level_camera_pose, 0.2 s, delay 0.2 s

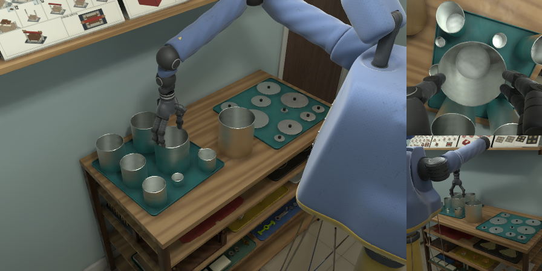R -147 1059 1335, 0 100 -1, -55 -1 -83, 112, tips 0 -69 177, 15 65 179, -15 65 179. Base. Camera 2081, 0 63 78, 100 1 0
R463765584500600499445499417112t500500500i500500500m500500500 B500500500

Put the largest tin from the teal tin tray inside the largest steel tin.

R464758584500600499445499417097t500535499i500474500m500474500
